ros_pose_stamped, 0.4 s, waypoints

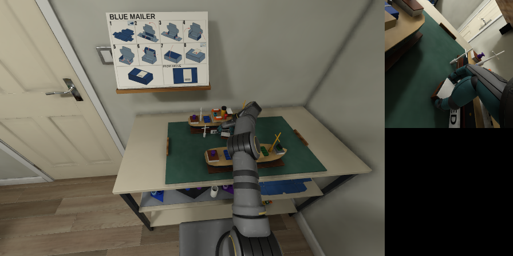R 591 -84 33, 0 -1 -100, 29 96 -1, 42, tips 13 8 104, 18 63 105, 4 63 105. Base. Head -5 44. Camera 22 152 644, 72 -6 -69, -8 -100 0
pose: {position: {x: 0.5906, y: -0.0837, z: 0.0328}, orientation: {x: -0.149, y: -0.989, z: 0.003, w: 0.001}}
gripper: {position: 0.0425}
thumb: {thumb_x: 0.0130, thumb_y: 0.0083, thumb_z: 0.1043}
index: {index_x: 0.0177, index_y: 0.0634, index_z: 0.1051}
middle: {middle_x: 0.0039, middle_y: 0.0633, middle_z: 0.1054}
base: {forward: 0.0000, left: 0.0000, turn_left: 0.000}
head: {pan: -0.082, tilt: 0.760}

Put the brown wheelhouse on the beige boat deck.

pose: {position: {x: 0.5906, y: -0.0854, z: 0.0423}, orientation: {x: -0.153, y: -0.988, z: 0.004, w: 0.001}}
gripper: {position: 0.0268}
thumb: {thumb_x: 0.0129, thumb_y: 0.0205, thumb_z: 0.1033}
index: {index_x: 0.0177, index_y: 0.0554, index_z: 0.1041}
middle: {middle_x: 0.0039, middle_y: 0.0574, middle_z: 0.1044}
base: {forward: 0.0000, left: -0.0001, turn_left: 0.000}
head: {pan: -0.083, tilt: 0.760}
